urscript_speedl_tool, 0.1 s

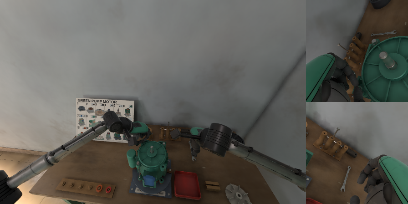R 166 430 284, 1 100 0, 19 0 98, 12, tips 17 28 106, 17 66 108, 6 43 74, -10 40 66, -21 39 60. L -53 478 348, 1 100 1, -78 1 -62, 0, tips 19 -36 105, 18 -58 108, 6 -44 70, -9 -41 62, -22 -41 56. Base. Camera 693, 0 57 82, 100 0 0

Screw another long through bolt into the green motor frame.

speedl(in_tool([0.000, 0.000, 0.000, 0.00, 0.00, 0.00]), a=5) # right
rq_move(222) # right
set_thumb([0.000, 0.000, 0.000]) # right
set_index([0.000, 0.000, 0.000]) # right
set_middle([0.000, 0.000, 0.000]) # right
set_ring([0.000, 0.000, 0.000]) # right
set_little([0.000, 0.000, 0.000]) # right
speedl(in_tool([0.000, 0.000, 0.000, 0.00, 0.00, 0.00]), a=5) # left
rq_move(255) # left
set_thumb([-0.002, -0.019, -0.002]) # left
set_index([0.000, 0.000, 0.000]) # left
set_middle([0.000, 0.000, 0.000]) # left
set_ring([0.000, 0.000, 0.000]) # left
set_little([0.000, 0.000, 0.000]) # left
set_base([0.000, 0.000, 0.00])
